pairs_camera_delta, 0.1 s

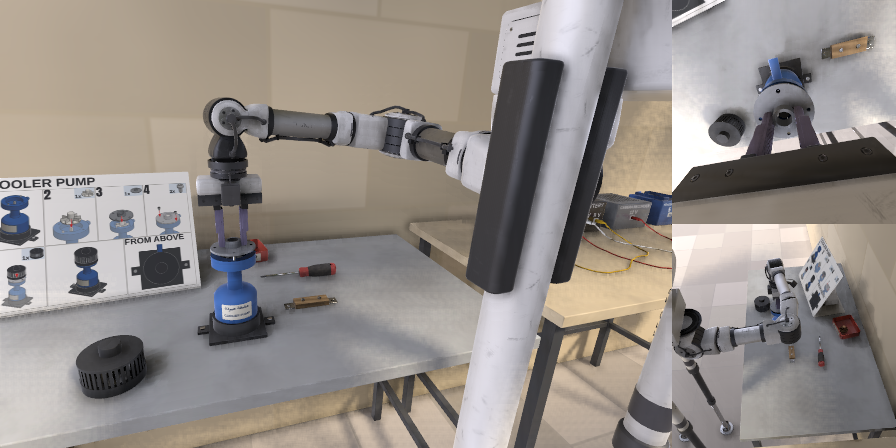R -198 29 699, -3 95 30, 95 -7 31, 29. Base. Camera 441, 4 -95 -31

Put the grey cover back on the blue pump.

position x=+0 y=+1 z=+0 grip=-29 | base forward=+0 left=+0 turn_left=+0.0
